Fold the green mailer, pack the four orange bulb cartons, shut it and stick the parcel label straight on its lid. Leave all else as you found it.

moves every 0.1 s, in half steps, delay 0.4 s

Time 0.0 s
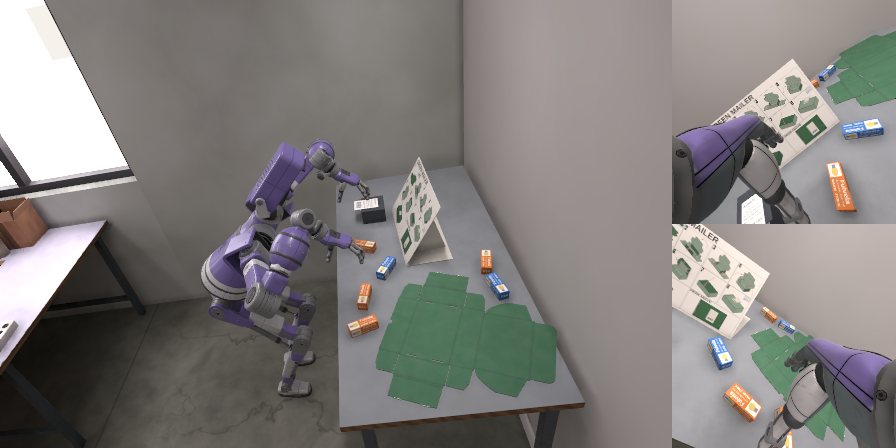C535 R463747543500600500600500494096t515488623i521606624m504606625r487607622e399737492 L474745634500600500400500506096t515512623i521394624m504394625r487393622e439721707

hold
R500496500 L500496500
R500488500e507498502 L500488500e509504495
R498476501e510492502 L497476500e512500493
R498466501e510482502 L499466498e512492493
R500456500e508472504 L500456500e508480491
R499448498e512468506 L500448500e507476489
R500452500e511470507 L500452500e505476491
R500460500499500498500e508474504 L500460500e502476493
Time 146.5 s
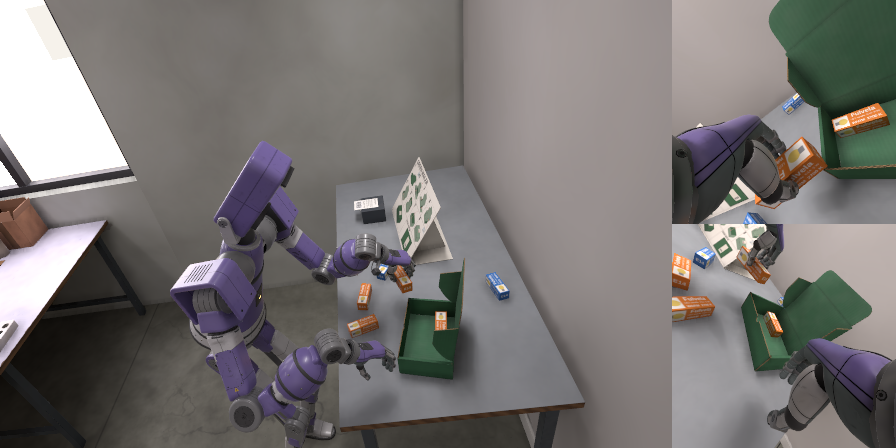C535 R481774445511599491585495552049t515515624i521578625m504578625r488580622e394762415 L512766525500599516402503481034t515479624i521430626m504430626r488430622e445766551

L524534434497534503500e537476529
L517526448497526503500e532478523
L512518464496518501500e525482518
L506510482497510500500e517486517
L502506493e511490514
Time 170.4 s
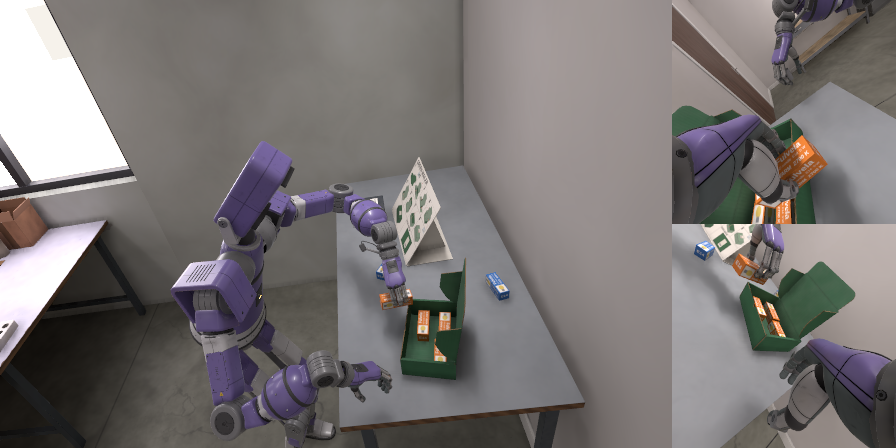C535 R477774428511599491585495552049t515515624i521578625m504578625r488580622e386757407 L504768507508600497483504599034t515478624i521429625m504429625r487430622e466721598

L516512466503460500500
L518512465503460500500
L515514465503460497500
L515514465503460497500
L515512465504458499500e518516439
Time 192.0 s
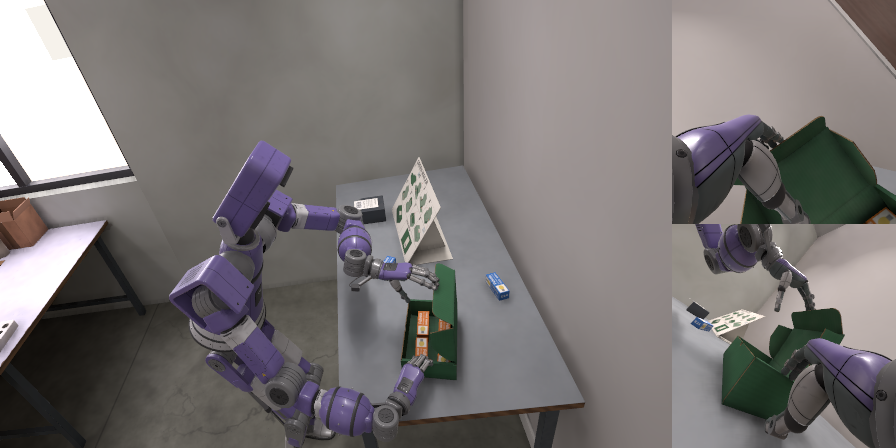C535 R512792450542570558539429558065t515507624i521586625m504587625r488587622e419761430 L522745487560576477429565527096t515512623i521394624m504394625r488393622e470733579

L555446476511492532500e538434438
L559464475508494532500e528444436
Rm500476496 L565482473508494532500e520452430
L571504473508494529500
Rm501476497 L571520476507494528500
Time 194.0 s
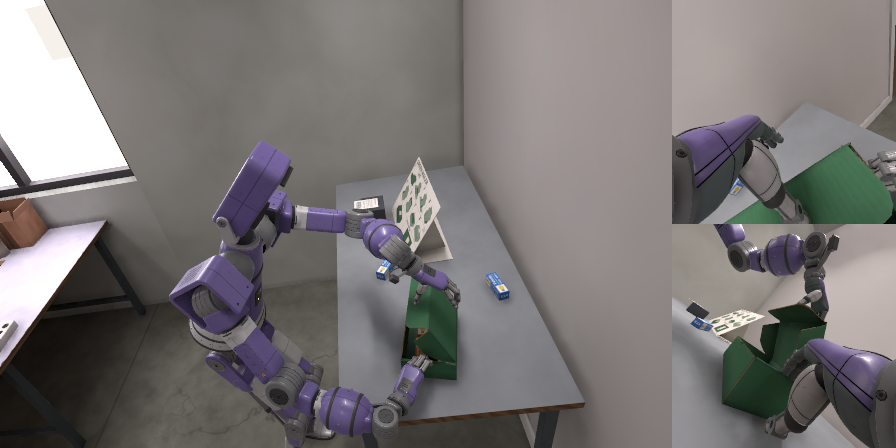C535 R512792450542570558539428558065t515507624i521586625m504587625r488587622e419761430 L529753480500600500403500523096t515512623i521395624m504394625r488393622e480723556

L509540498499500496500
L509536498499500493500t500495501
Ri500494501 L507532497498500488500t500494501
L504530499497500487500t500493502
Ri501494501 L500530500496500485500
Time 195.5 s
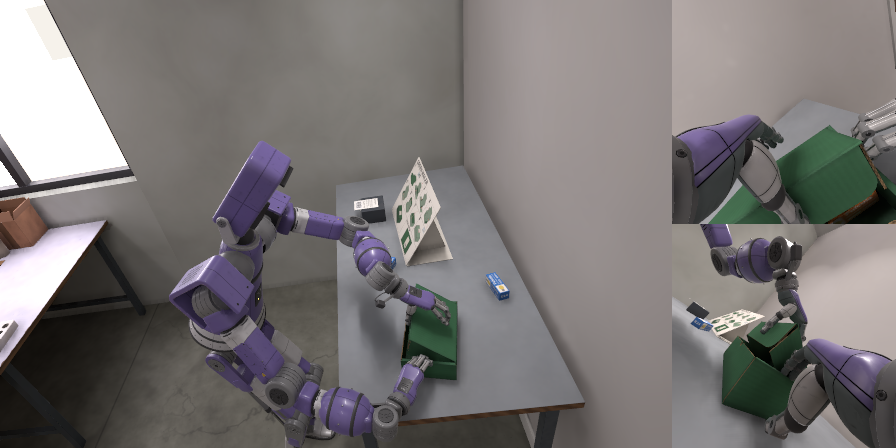C535 R512792450542570558539429558065t515507624i521587626m504587625r488587622e419761430 L525772481515599496404515522096t515514622i521395624m504394625r488393622e475735562

L487532500494500479500
L478518505496500485500
R497530500m501474495 L465500508t501499500
R496514498 L443492515501500504500t500502500i500503501m500502500r500505500e494502521
R495498497 L429494524504500512500t500499501i500507502m500506501r500502500e495498525
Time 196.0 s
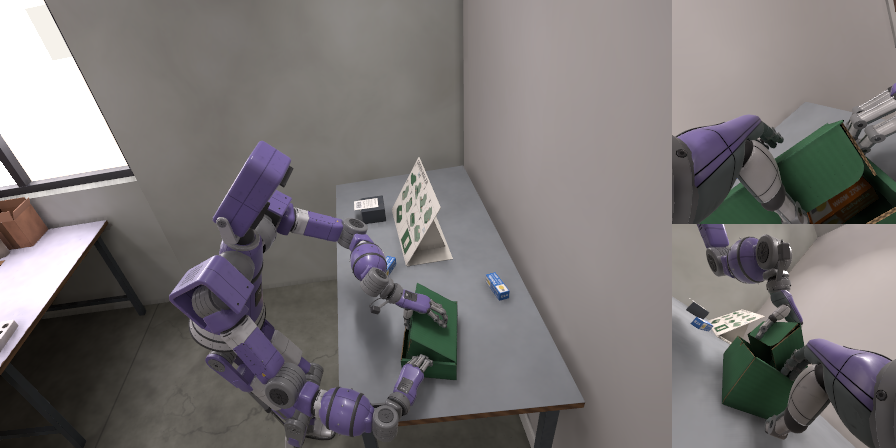C535 R512792450542570558539428558065t515507624i521587626m504587625r488587622e419761430 L522777481526596494406526522096t515509623i521395624m504394625r488393622e471740564

R493490485 L443506525505500516500t499498501i500508503r500501500
R493486475i499500499m500480495 L471518518504500517500t499496501m500505501r500499500
R496476473i499502500m499512503 L486528511503500516500i499506502
R495474475i500504500m499522505 L491534508504498515500
R495476478i500504500m499520504 L492536506506498513500i499507502m500510501r500502501
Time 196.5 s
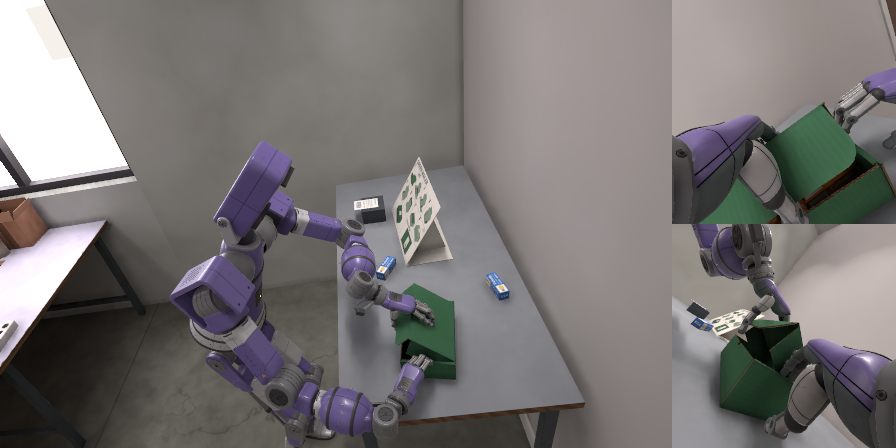C535 R511791449540572557541430559056t515507624i521582626m505573624r488587622e417761428 L510776485526596494406527522096t516511623i521393624m504392625r488395622e469742570

R496478483m500511501 L494532502503500510500t500497502m500501501r500501500
R496486488i500501500 L496530501501500507500t501504500i500496499m500497500r500499500
L496526501r500499500
R499500498 L498520501t500504499i500493498m500496499
L501520502i500494498
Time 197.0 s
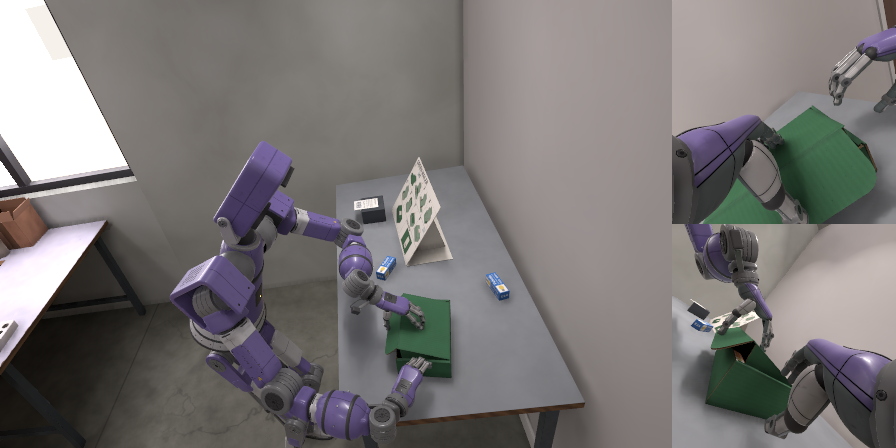C535 R510785443539573556542432560063t515507624i521586625m504584626r488587622e416760424 L506782487516599497404516522094t515508623i521400626m504398625r488395622e467743570

L503518500
Li500499500m500500501
Li500502501
Lm500501502
hold
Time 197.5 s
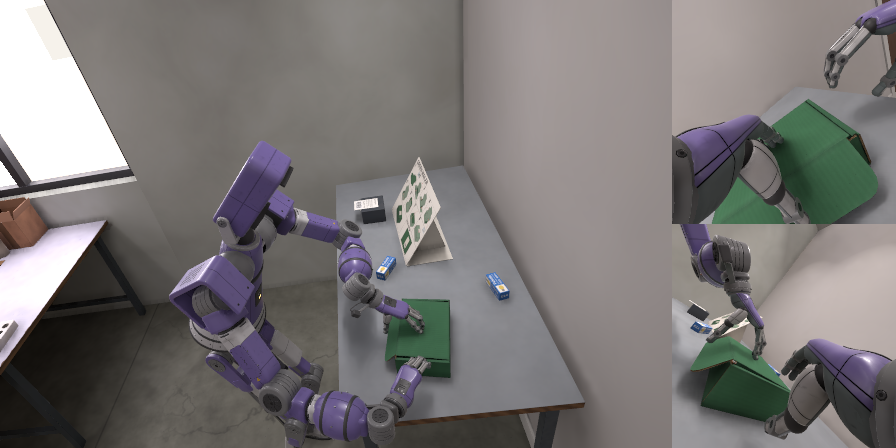C535 R509783442539573556542432560065t515507624i521587625m504586626r488587622e415760424 L505786488516599496404516522096t515512623i521393624m504393624r488394622e466745571

hold
R503504500
R504504499 Lm501501502
Lm501502502
hold
hold
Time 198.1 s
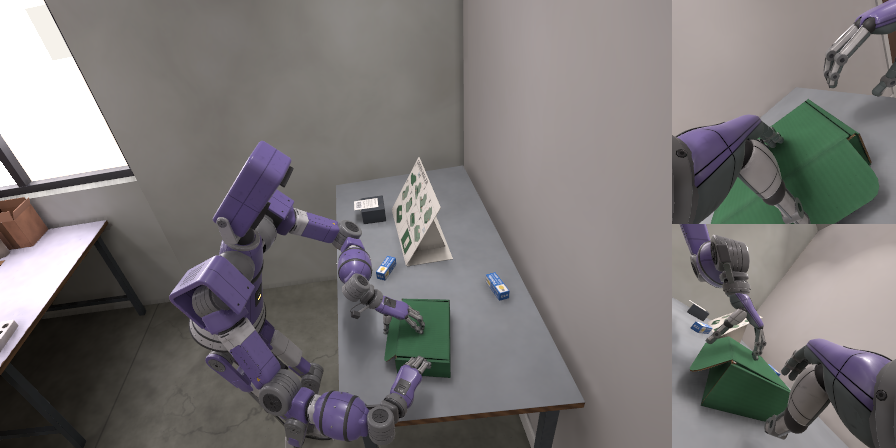C535 R509783442539573556542432560065t515507624i521587625m504586626r488587622e415760424 L505786487516599496404517522096t515512623i521395624m504393625r488394622e466745571

R494520533500496500500
R488536561500494500500 Lm501502502
R490540557500494500500
R499528524
R502526506
R503528500 Lm501503502
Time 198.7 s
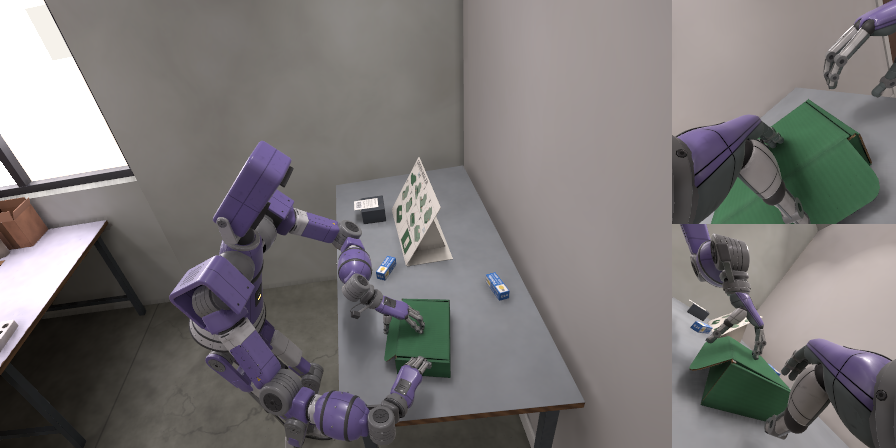C535 R508786446538573556541432561065t515507624i521587625m504586626r488587622e414762427 L505786487517599496404517522096t515512623i521395624m504393625r488394622e466745571

R502528499
R502534499 L503510500m501503501
Rm499496500 L504492499501500504500
R504526505i500494501m499492500 L507470497500500500500e513486497
Ri500491501m498490500 L509446492497498487500e515484496
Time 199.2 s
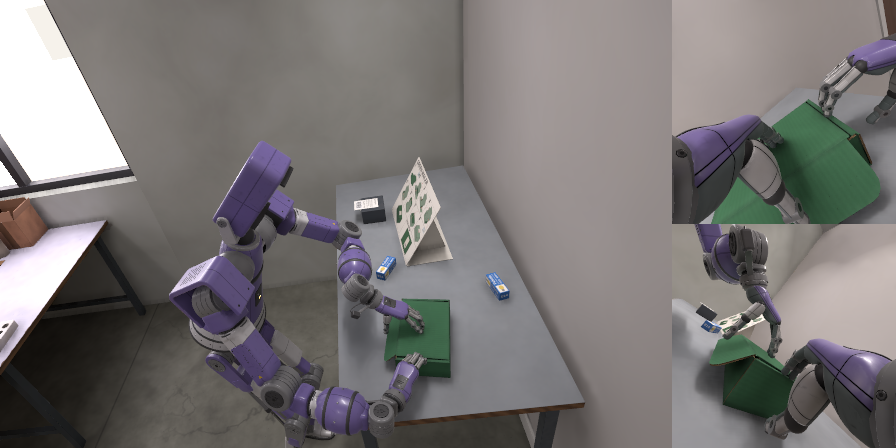C535 R507792451538572558539431561067t515507624i521589625m505589625r488587622e415762429 L505786487517598496404517522096t515512623i521395624m504393626r488394622e466745571

Ri500490501m498488500 L511436491495496481500m499499499e512484493
Ri500488501m498486500 L520422489497496490500m499498499e521476485
Ri500487501m499485500 L537408488501498504500e534458475
Ri501487501m499484500 L547408488505498519500e539446468
Ri501486501m499483500 L552414488506500526500
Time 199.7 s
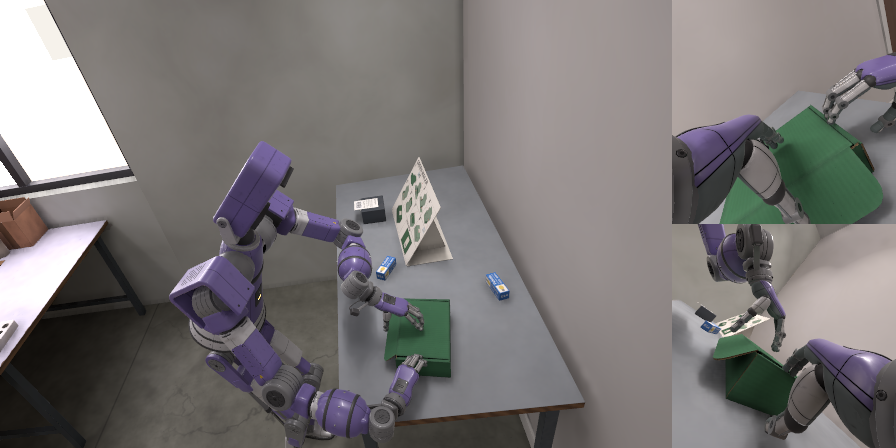C535 R507793451539570559538429559072t515507624i521593625m505595625r488587622e416762430 L506778487522597496405523521096t515512623i521395624m505396627r488394622e468742570

Ri501486501m499483500 L549436491506500526500
Ri501486500m499483499 L539456491504500520500
Ri500485500m499482499 L526474494502500512500
Rm499481499 L513488497
Ri500485500
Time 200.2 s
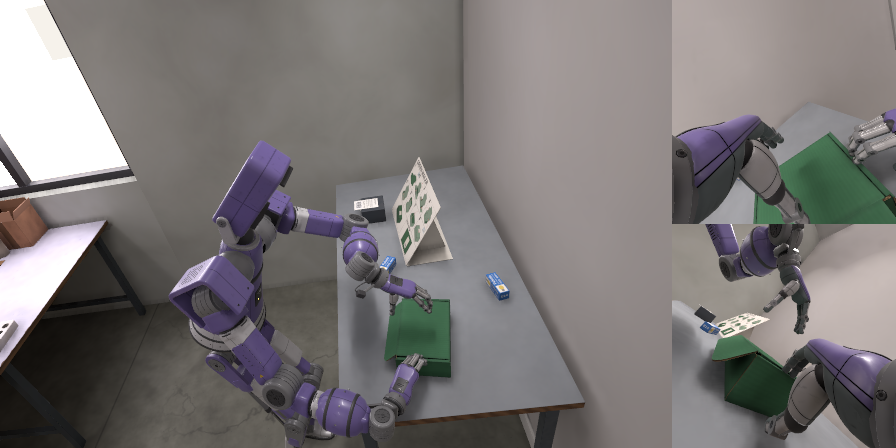C535 R508793451540570559537429559069t515507624i521590625m504592625r488587622e416762430 L515757484512599498403512519096t515512623i521395624m504394626r488394622e477730562

Ri500485500m500481498 L504500499500500500500
R500528500i500484500m500480498
hold
R500526500m500479498
R499514498i500484500
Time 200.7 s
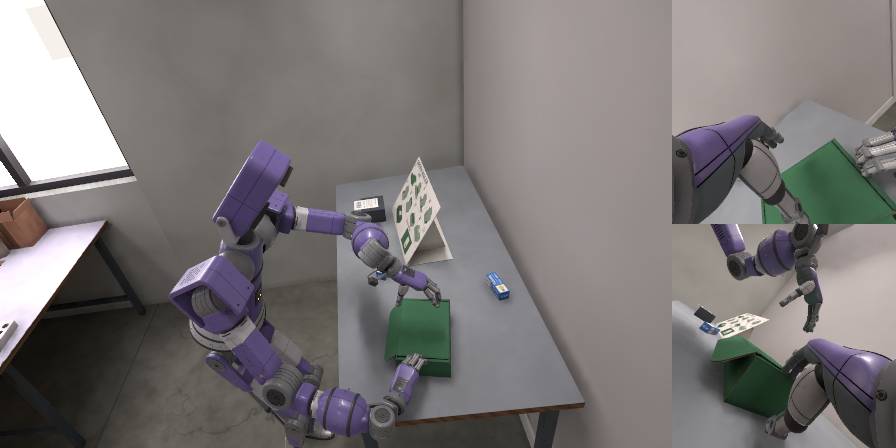C535 R508792451540570559537428559068t515507624i521589625m504590625r488587622e416762430 L518752483505600499402505520096t515512623i521395624m504394626r488394622e478727560

R497498497m500479497
R496490488
R495486481
R496482485i500494499m500506501
R499484496i500506500m500515502
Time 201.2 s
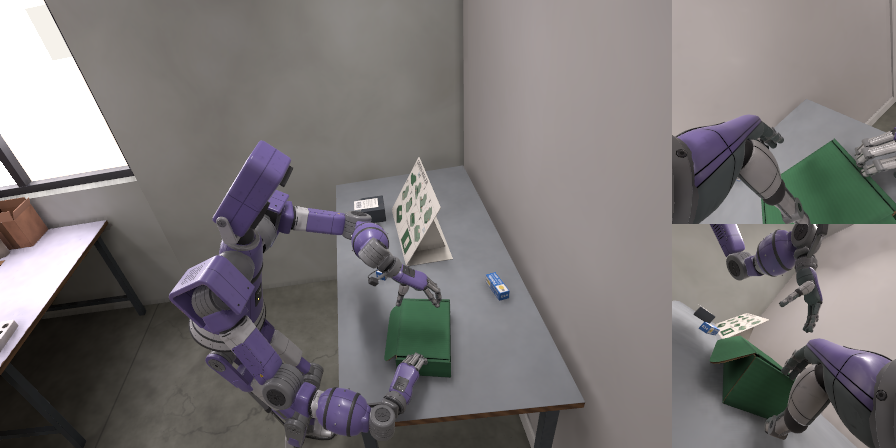C535 R508791452539571559538429560064t515507624i521585626m504586626r488587622e415762430 L519752483505600499402505520096t515512623i521395624m504394626r488394622e478727560

R501498504i500512500m500516502
R502510509i500511500
R502518509i500507500
R501520507
R501522504
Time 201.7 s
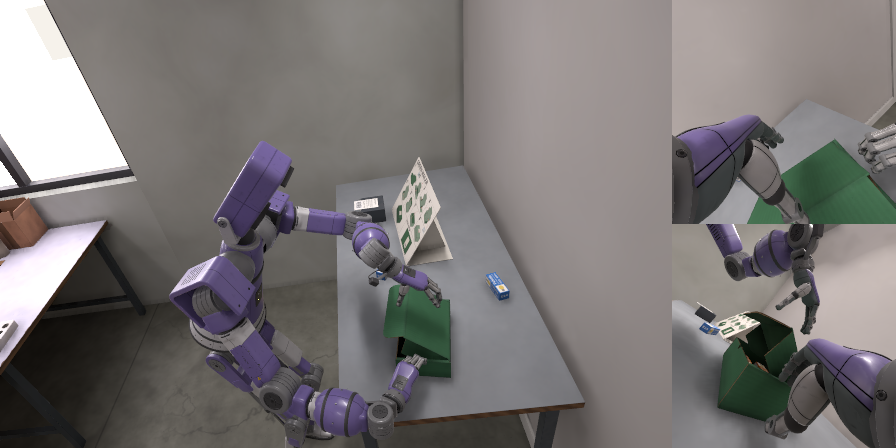C535 R507788449538573557540432561057t515507624i521577625m504580625r488587622e414762428 L519752483505600499402505520096t515512623i521395624m504394626r488394622e478727560

R500524503
R500526500
R500530500
R500528503i500495500
Rm500495501
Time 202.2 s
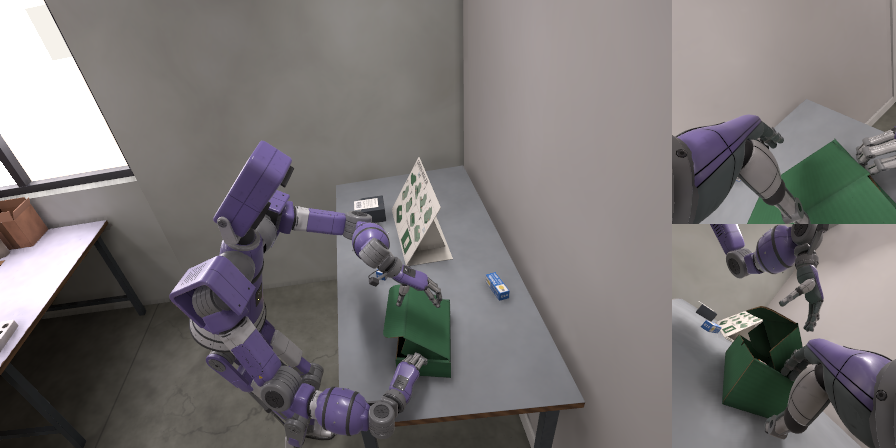C535 R508792451538573557540431561066t515507624i521588625m504587625r488587622e415762429 L519752483505600499402505520096t515512623i521395624m504394626r488394622e478727560

Ri499491501m500493501
Ri499489501m500491501
Ri499488501m500490501 L500502500
R502522506i500487501m500489501 L488508504498500491500
Ri500487501m500489501 L472516507496500483500
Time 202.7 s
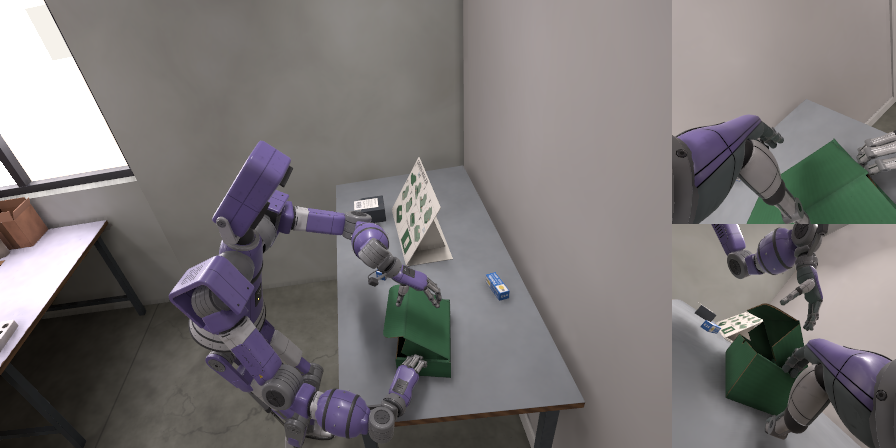C535 R507793450539571559538429560071t515507624i521593624m504592625r488587622e416762429 L519752483505600499402505520096t515512623i521395624m504394626r488394622e478727560

Ri500486501m500488501 L459522510495500475500
Rm499488500 L459526507495500475500
Ri499485500m499487500 L480542504498500491500e488522517
L504558499500500510500e493514503
Ri500485500m500487500 L520560496503500513500
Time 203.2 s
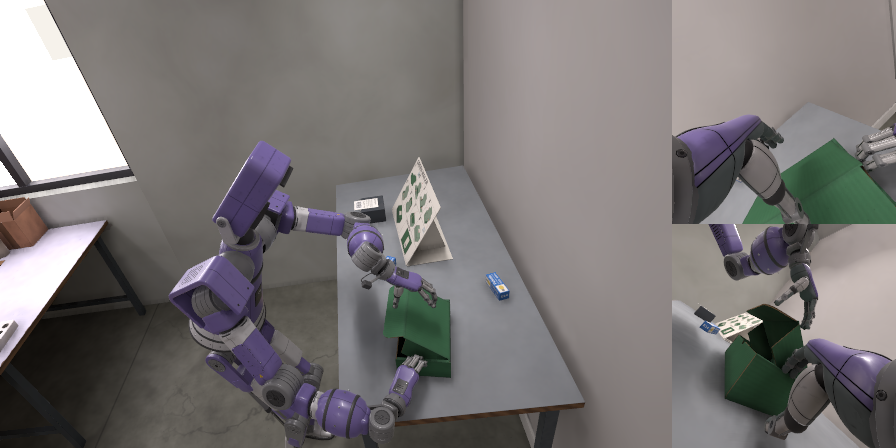C535 R508793450540570559538429559069t515507624i521591625m504591625r488587622e416762430 L514754484516599497403516519096t515512623i521395624m504394626r488394622e476731563

Ri500485500m500487500 L520556496
Ri500485500m500487500 L519542498
Ri500484500m500486499 L520528496
L525518495t500497501
Rm500486499 L525518495t500495502
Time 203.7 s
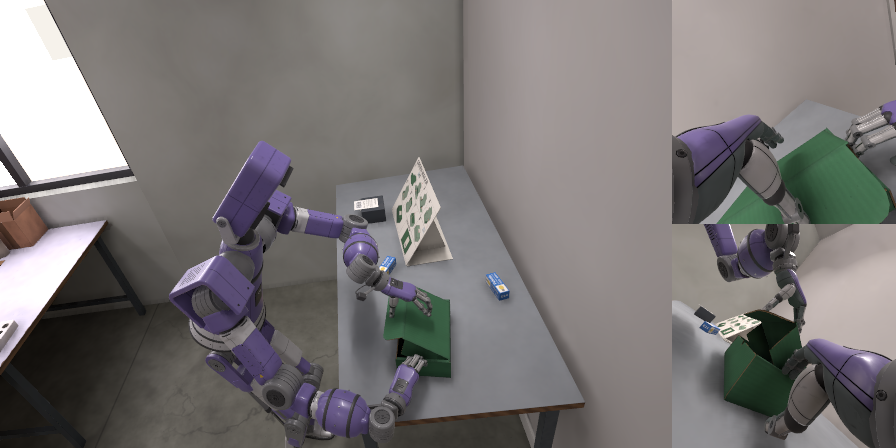C535 R508793450540570559538429559068t515507624i521589625m504589626r488587622e416762430 L513766484515599497403516519096t515514623i521395624m504394626r488394622e473736565

Ri499484500m499486499 L525514495
Rm499485499 L523510497t501492503
L520506496t501491503
Ri500484499 L516504497t501490504
Ri500484499 L512502498t500490503
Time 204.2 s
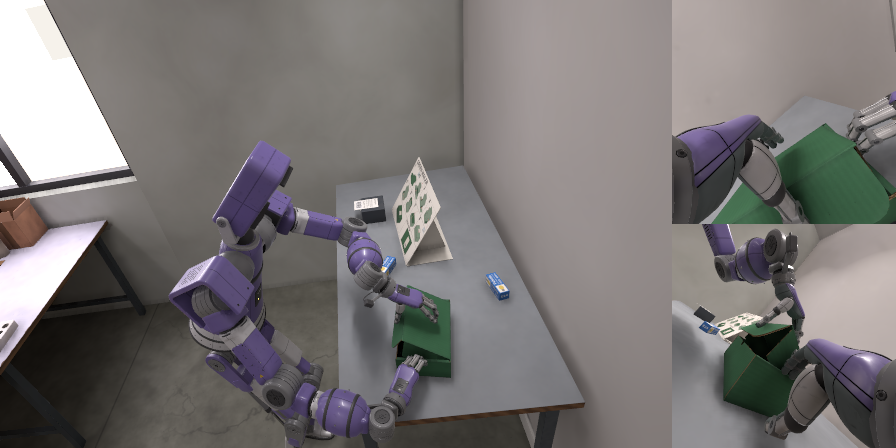C535 R508792450540570559538429559067t515507624i521588625m504589625r488587622e416762430 L517772484515599497403515519096t515517621i521395624m504394626r488394622e473737564

Rm500485498 Lt500489503
hold
Lt500491503
hold
hold
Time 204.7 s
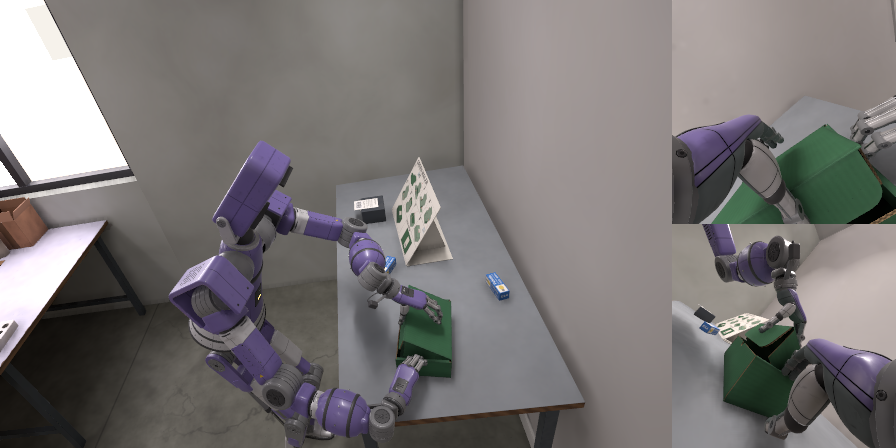C535 R508792451540570559537429559065t515507624i520587625m503587625r488587622e416762430 L519772483515599497403515520096t515515622i521395624m504394626r488394622e473737563

Rm501486498 L503506500497498487500
Ri501485499 L496510501494498474500t499490503
R498530501i501485500 L491516502494500471500t500489503
L491520502495500475500t501489503e485518517
L493522501497500477500
L494524502495500478500t501491502
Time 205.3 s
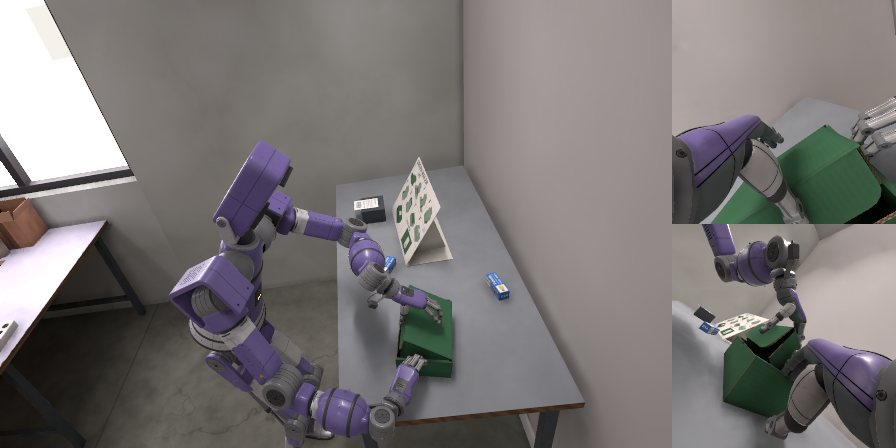C535 R508792451540570559537429559065t515507624i521586625m504587625r488587622e416762430 L519772483520598496404521519096t514514622i521395624m504394626r488394622e471739565

L497518503497500484500
L501510502498500491500t502492502
hold
Lt501493502
Ri499485500 Lt501494502
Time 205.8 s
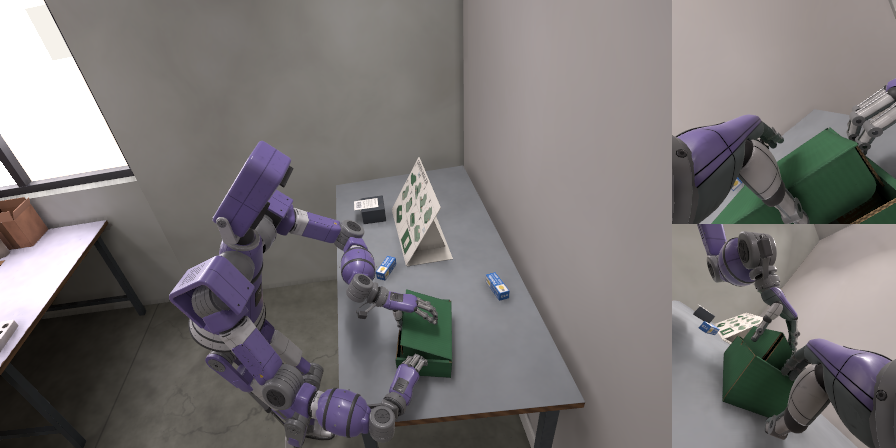C535 R508792451540570559538429559065t515507624i521587625m504587625r488587622e416762430 L516776484539592492410540518096t515510623i521395624m504394626r488394622e468744568

hold
L506504498501500502500
L512508498504500515500
L517514496504500527500
L516516497507500533500t501493502
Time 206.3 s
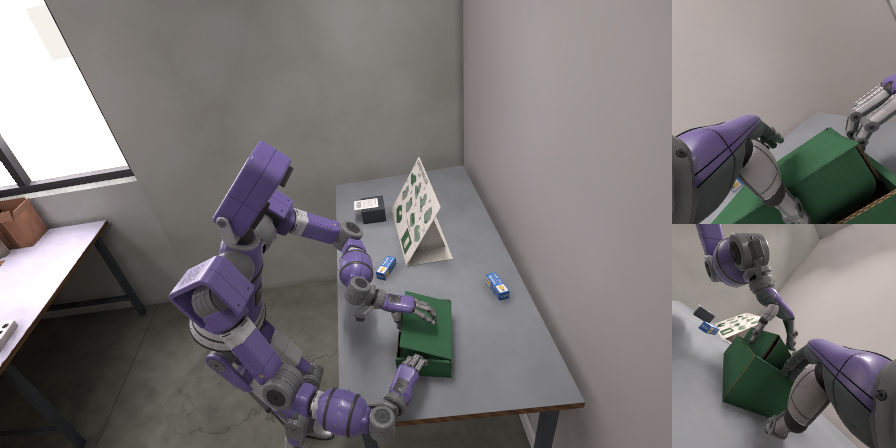C535 R508792451540570559538429559065t515507624i521587626m504587625r488587622e416762430 L516777484541591492411542518096t515511623i521395624m504394626r488394622e467744568

L512516498507498533500
Ri500486499m500486499 L505516496505500532500t502494502e515484483
L496516498505500525500e510488490
L471506508t503494502e499498508
L443498518500500500500e487510529
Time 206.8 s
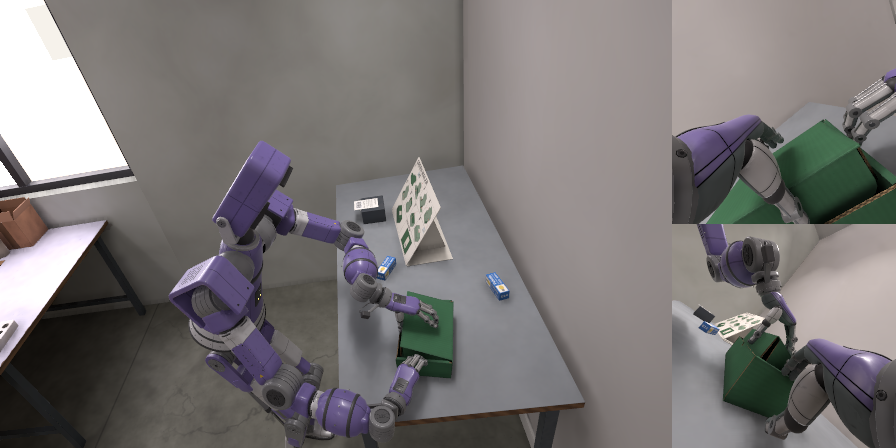C535 R508792451540570559538429559065t515507624i521587626m504587625r488587622e416762430 L517780484524597496405524519096t514511623i521395624m504394626r488394622e470742565

L428498525499500493500t501501500e481516536
R497528503 L431502526499500493500t499505498e481516534
R497512500 L453514518m500503500
R496496498 L478526508500500503500t499503499m500504500
R495488491i501487499 L493532501i500501500
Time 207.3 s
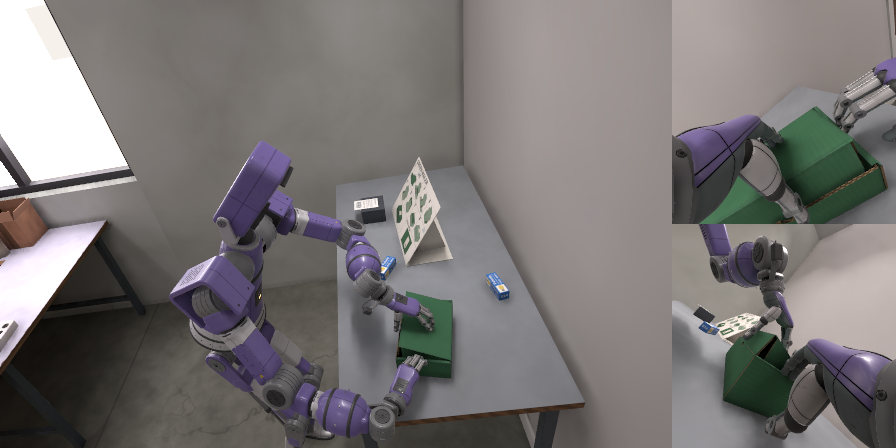C535 R508792450540570559537429559065t515507624i521587625m504587625r488587622e416762430 L509780486512599497403513520096t516506625i521394624m504392625r488394622e469742569

R493482482m500497499 L494530499t500501500
R495478478i500499500m500510501 L494522499501500502500
R495474478i500510501m500512501 L497514500i500497499m501503501
R496476480i500512501 L500510500i500496499
R496478483i500509500m500504500 Li500495498
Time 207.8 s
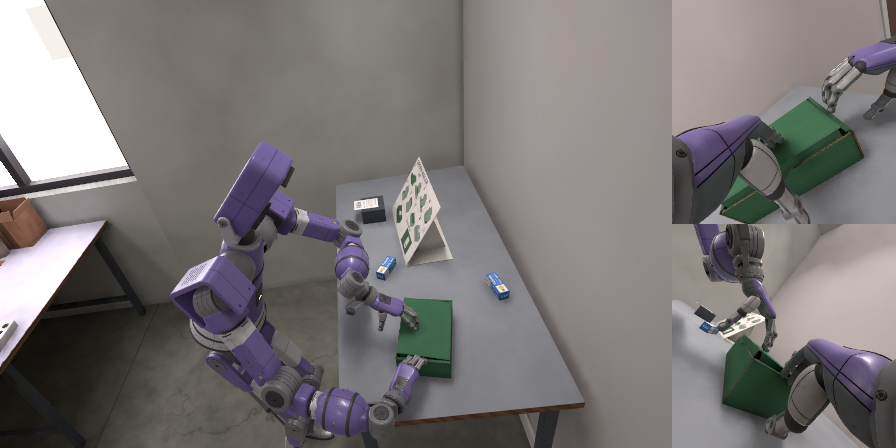C535 R507790449538573557540431561053t515507624i521575625m504574624r488587622e414763428 L501785489514599497403515520096t515511623i521396625m504393625r488394622e466745572

R497486487 Li500497499
R499494493 Li500499500
hold
Lm500502501
Li500501500
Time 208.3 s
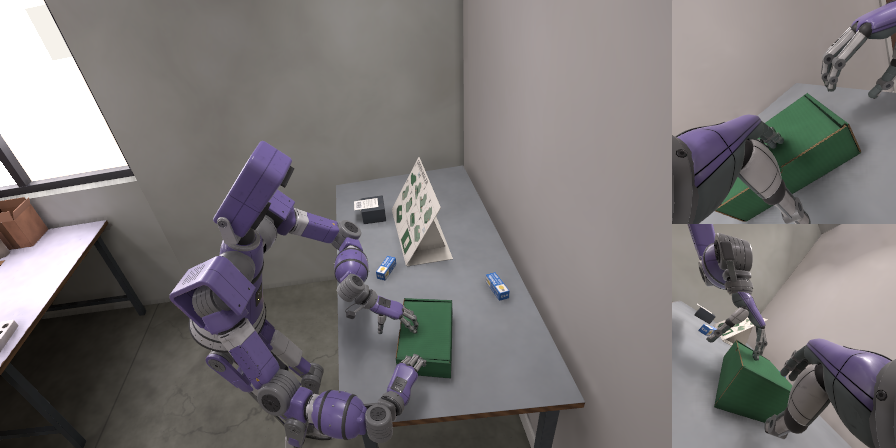C535 R506784444538573557540432561064t515507624i521586625m504586625r488587622e413761425 L500787489515599497403515520096t515512623i521394624m504394625r488394622e465746572

hold
R497498497 L500502500m500501501
R479486481 L501480502
R465474467 L503454503500502503500i500501501
R470480473 L504438502500504503500e519470505
R487492490 L501446502501504502500i500500501m500499499e520472502
L504466502
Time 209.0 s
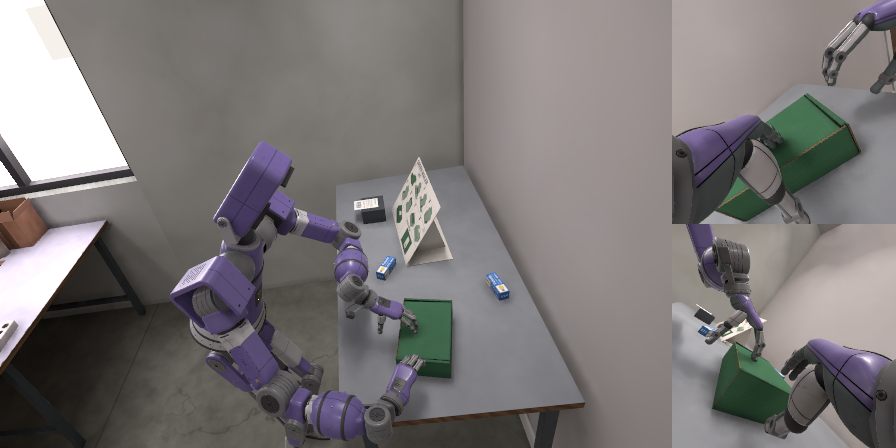C535 R505782443538573557540432561065t515507624i521587625m504587625r488587622e412761424 L500786489514599498403514520096t515512623i521395624m504395626r488394622e465745572

L501490502
L500498500
hold
hold
hold
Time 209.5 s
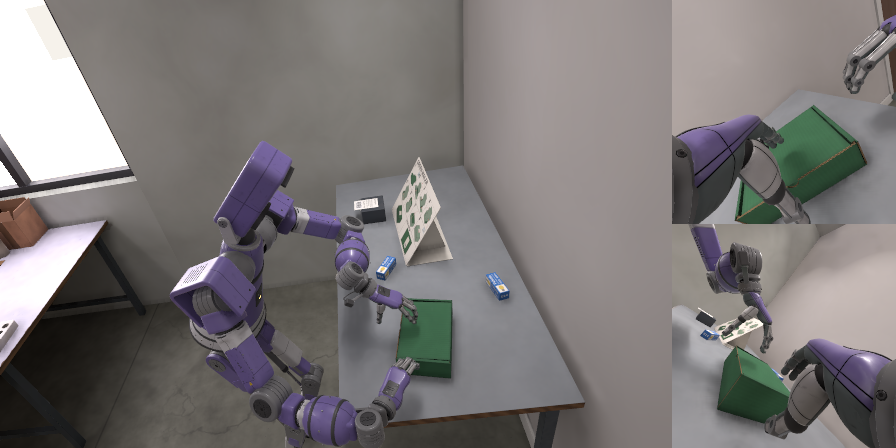C535 R501780439538573557540432561065t515507624i521587625m504587625r488587622e408762421 L501775490514599497403514522096t515512623i521396625m504394625r488394622e469741572

L498500501
L496500501
hold
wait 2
B500501500
B498503500
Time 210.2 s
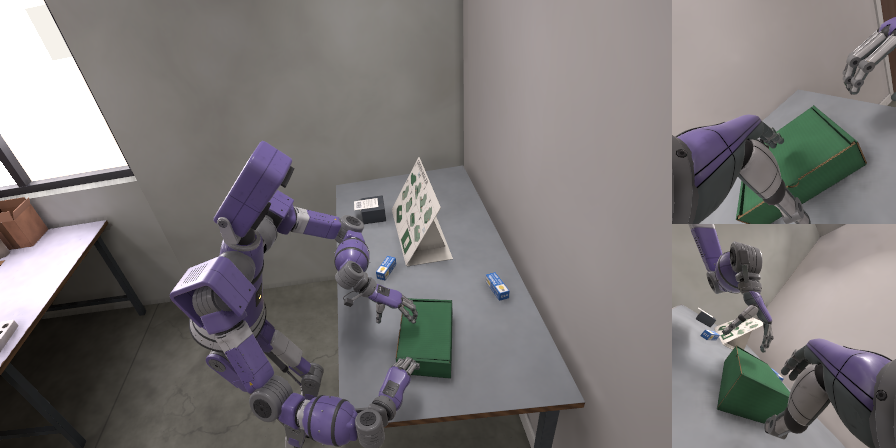C535 R501780439538573557540432561065t515507624i521587625m504587625r488587622e408762421 L500775490514599497403514522096t515512623i521396625m504394625r488394622e469741572

R498500501 B495506500
B492510500
B490514501
B488518501
B485521501
B482523500
B480526501
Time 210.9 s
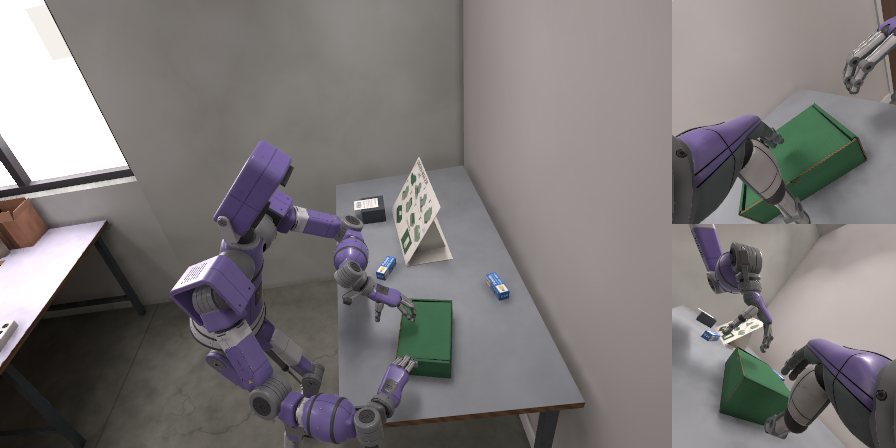C535 R499780443537573557540432561065t515507624i521587625m504587625r488587622e407762426 L499775493513599497403514522096t515512623i521396625m504394625r488394622e467741577

B478529501
B477532501
B475534501
R500500500 B474536501
L500500500 B472537501
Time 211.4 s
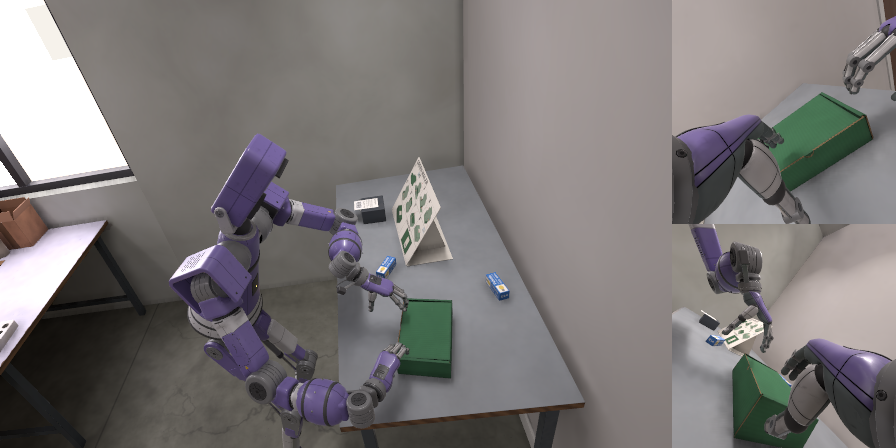C535 R494780456537573557540432561065t515507624i521587625m504587625r488587622e401762440 L493775507514599497403514522096t515512623i521396625m504394625r488394622e461741591

B471539501
B470540502
B470541502
B469541501
B469542501
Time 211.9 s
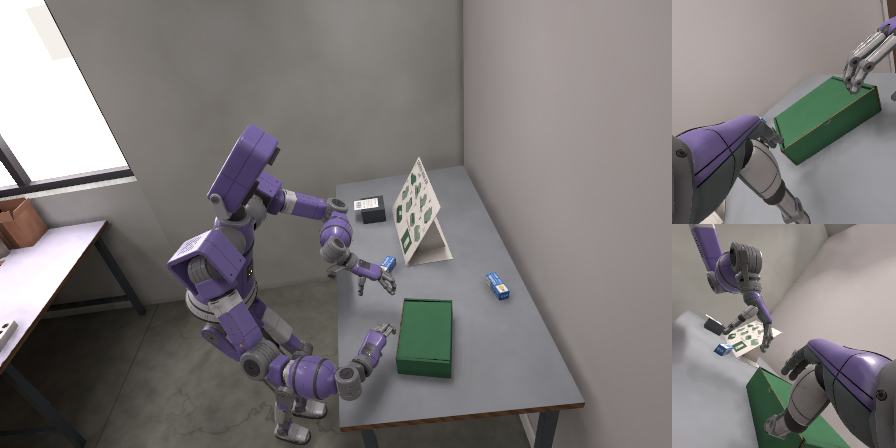C535 R486780478537573557539432562065t515507624i521587625m504587625r488587622e393762462 L485775528513599497403514521096t515512623i521396625m504394625r488394622e452741613

B470541501
B470540502
B470540501
B471538501
B472538501
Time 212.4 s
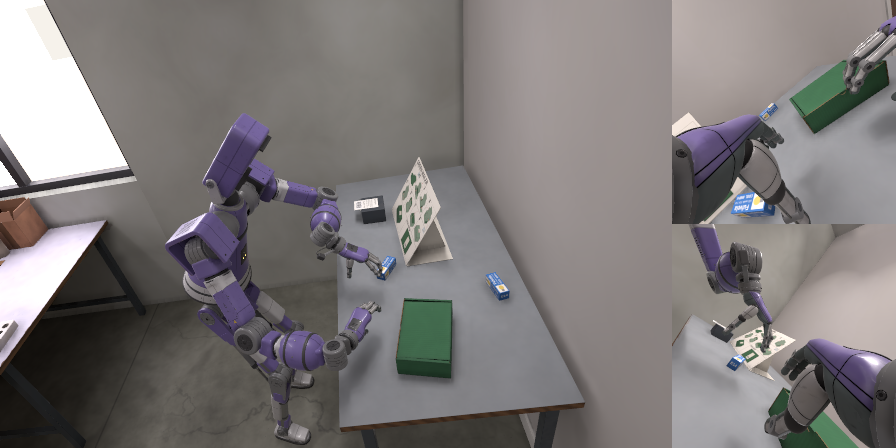C535 R476779503537573557539432562065t515507624i521587625m504587625r488587622e383762486 L475775554514599497403514521096t515512623i521396625m504394625r488394622e442741638

B474536502
B475534501
B476532501
B478529501
B480527501
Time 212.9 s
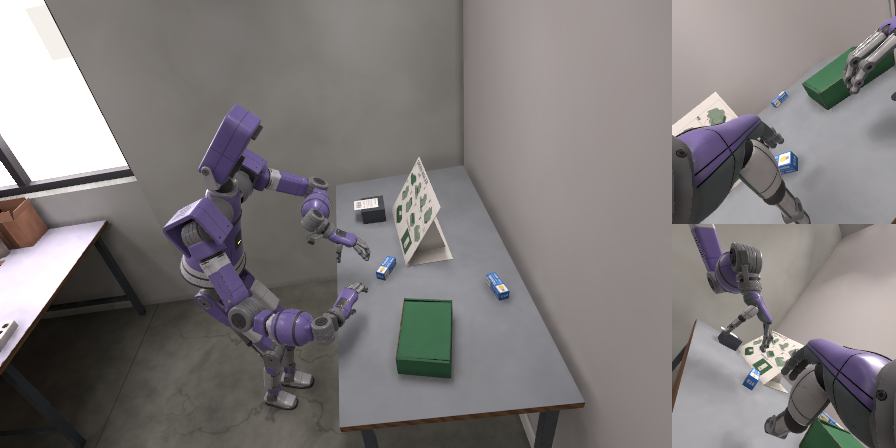C535 R466779527537573558539432562065t515507624i521587625m504587625r488587622e374762509 L465775577514599497403514520096t515512623i521396625m504394625r488394622e432741661

B483523501
B486520501
B488517501
B489514500
B492510500
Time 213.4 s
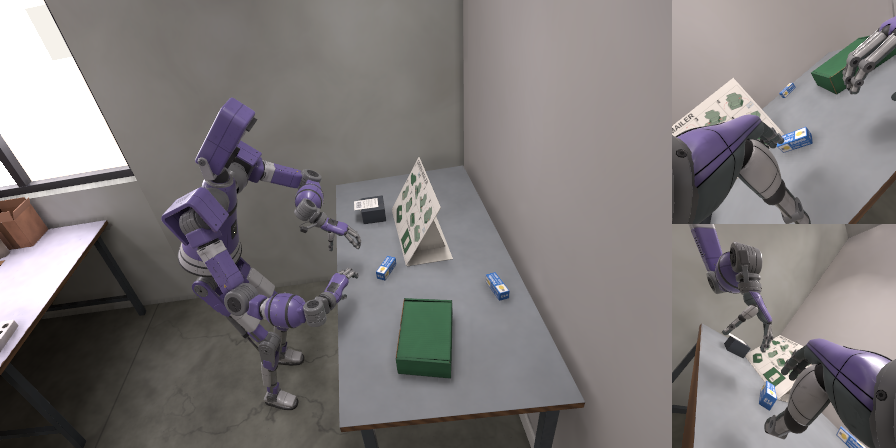C535 R459779545536573558539432562065t515507624i521587625m504587625r488587622e367762526 L458775596514599497403514520096t515512623i521396625m504394625r488394622e424741678

B495507500
hold
hold
hold
hold
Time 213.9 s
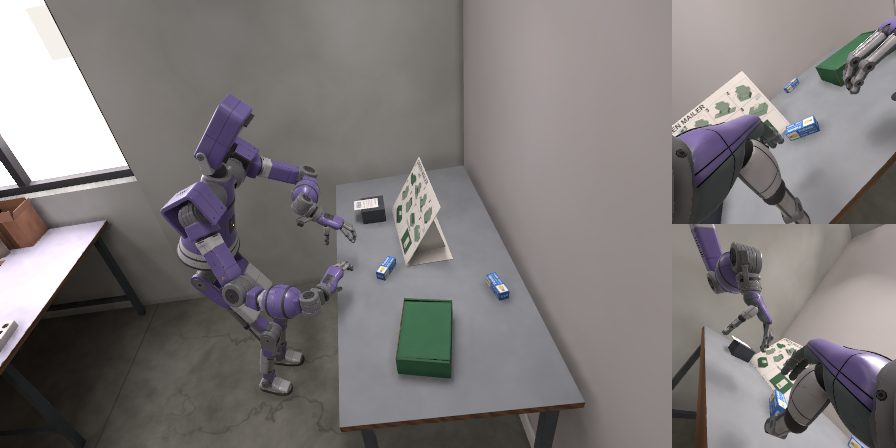C535 R456779553536573558538432562065t515507624i521587625m504587625r488587622e364762534 L454775604514599497403514520096t515512623i521396625m504394625r488394622e421741686

hold
hold
L502508524499498493500t500496501i500504500m500505500r500504500
L502518550499496486500t500491501i500510500m500511500r500509500
L501526577498494478500t500490501i500510500m500513500r500511500
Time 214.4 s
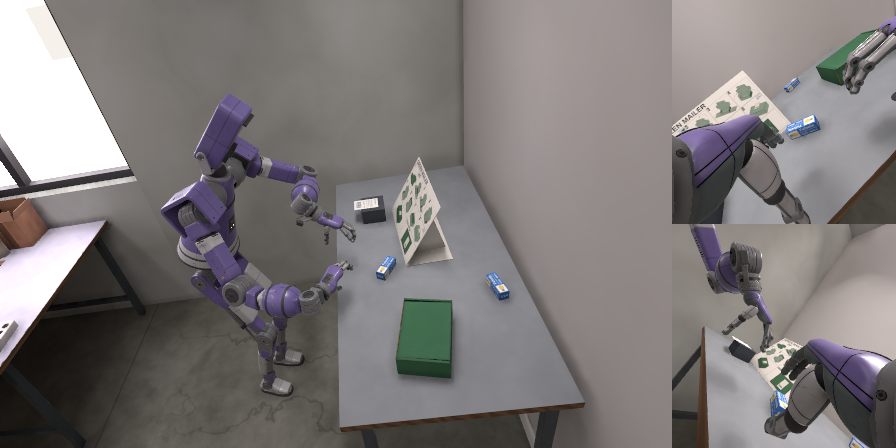C535 R456780554536573558539432562065t515507624i521587625m504587625r488587622e364762534 L454775604514599498403514520096t515512623i521396625m504394625r488394622e421741686

L502530594499492473500t500489500i500507499m500513500r500511500e453498588
L502530601499492470500t500488500i500508499m500512500r500511500e448490591
L502528604500492469500t500488500i500511500m500512500r500511500e443484588
L502522604502494470500t500487500i500512500m500512500r500511500e442480581
L502518604502494470500t500489500i500512500m500512500r500511500e443472575
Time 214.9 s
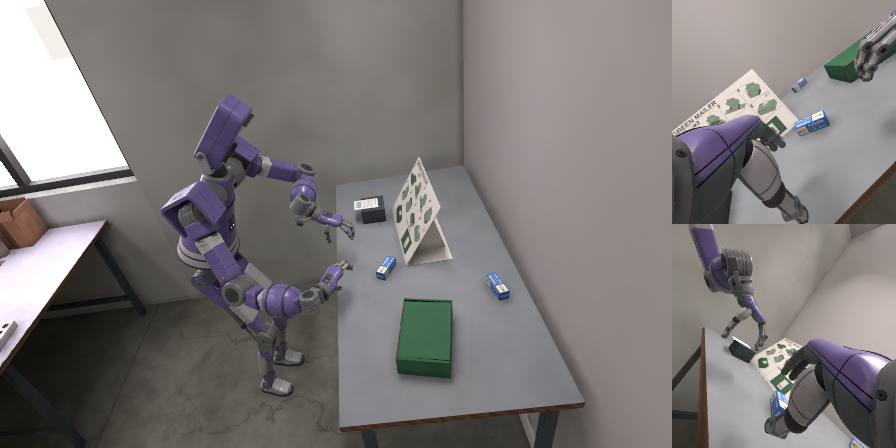C535 R456780554536573558539432562065t515507624i521587625m504587625r488587622e364762534 L455779616525597497404525516080t515502624i521408626m504406625r488404622e414741700

L504510603501494473500t500490500i500512500m500512500r500512500e446466567
L503502606500494474500t500491500i500511500m500507500r500512500e449456564
L503492606498494481500t500491500i500505500m500505500r500506500e454444561
L503482606496494485500t500501500m500501500r500505500e456434557
L504474603496494488500t500496499i500504499m500503500
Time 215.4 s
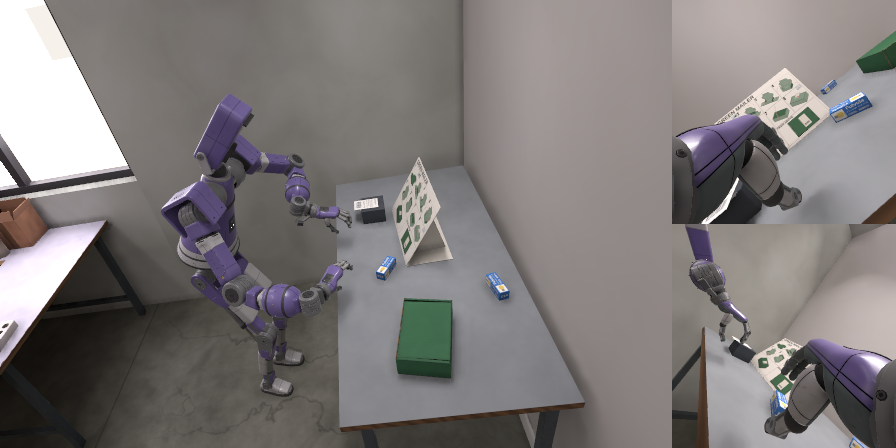C535 R456780554536573558539432562065t515507624i521587625m504587625r488587622e364762534 L457784642549587500414549511044t515484624i521424625m504426625r488422622e399735720

L504476600494494489500t500497500i500502500m500502500
L505476594494494489500t500496500i500502500m500501500
L503480583495494491500t499500500
L502484563498496494500t500498500i500501500m500501500
L502488547499498496500t500499500i501500500m500500501
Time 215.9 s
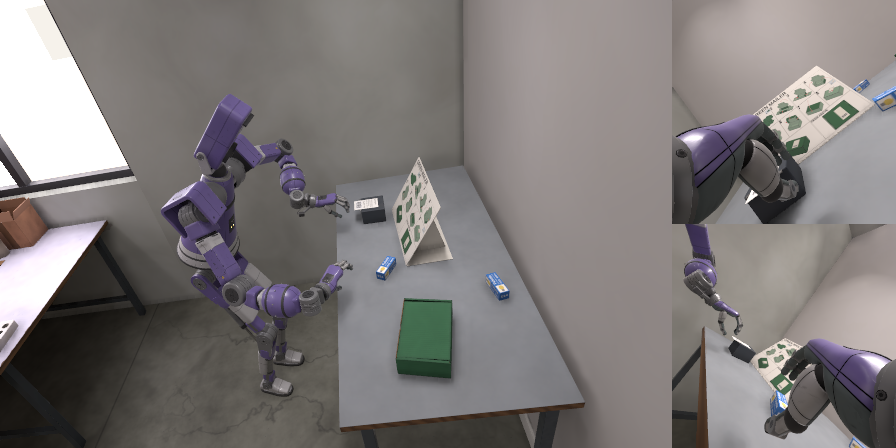C535 R456780554536573558539432562065t515507624i521587625m504587625r488587622e364762534 L458780669562579500421562505029t515476624i521433625m504433625r488432622e388718734

L503494526t500499500i500499500m500500501
L502498512499498498500i500499500m500499500
Lm500500499
hold
hold
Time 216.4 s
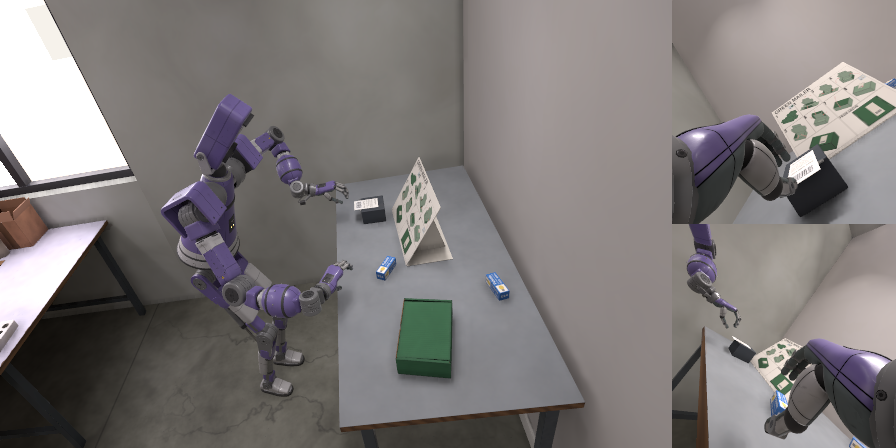C535 R456780554536573558539432562065t515507624i521587625m504587625r488587622e364762534 L459775687566575500425566501024t515473624i521434625m504433626r488432622e382708739

hold
hold
L499500498
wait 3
L502510499501500492500
L505522496500500482500
L508532494500500474500
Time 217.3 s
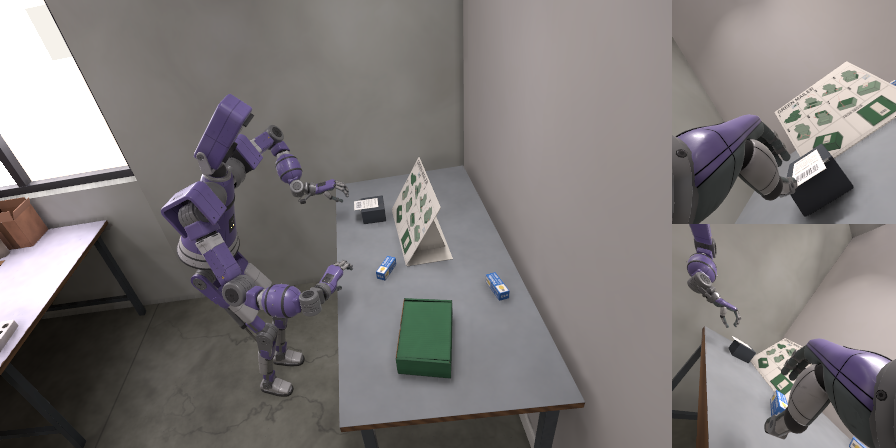C535 R456780554536573558539432562065t515507624i521587625m504587625r488587622e364762534 L459775687567574500426567500025t515473624i521433625m504433625r488432622e382708738

L509536495500500472500
L509536495500500472500
L511536494500500474500
L529528494499500480500
L546520496500500487500e524534475
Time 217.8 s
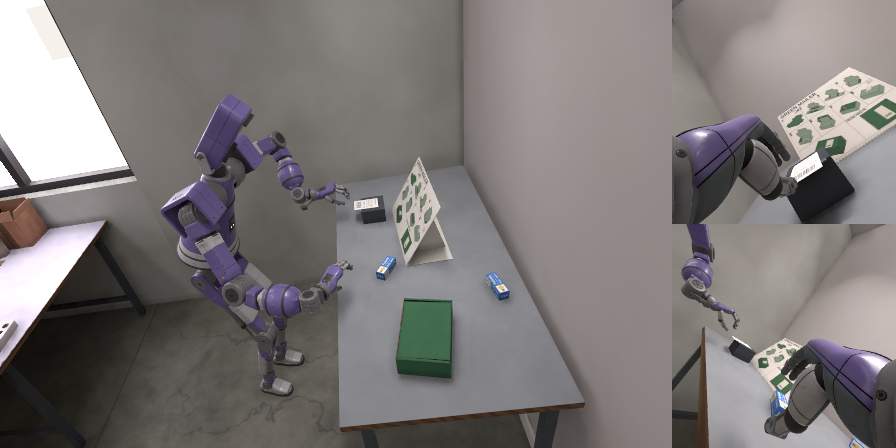C535 R456780554536573558539432562065t515507624i521587625m504587625r488587622e364762534 L461780686578563500437578500025t515473624i521433625m504433625r488432622e385718736

L548510499
L537504501
L518502500
L507500499
hold
